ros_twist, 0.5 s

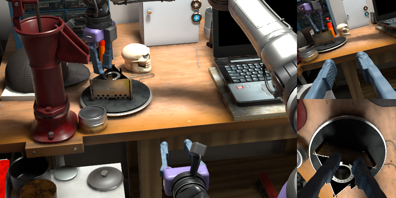R 439 -639 104, 0 0 -100, -62 -78 0, 20. L 298 -290 63, 0 -100 0, -100 0 0, 35. Camera 450 561 701, -10 -86 -51, -99 13 -3

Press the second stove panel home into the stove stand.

right_twist: {linear: {x: 0.000, y: 0.000, z: 0.002}, angular: {x: 0.00, y: 0.00, z: 0.00}}
right_gripper: {position: 0.000}
left_twist: {linear: {x: 0.000, y: 0.000, z: 0.000}, angular: {x: 0.00, y: 0.00, z: 0.00}}
left_gripper: {position: 0.035}
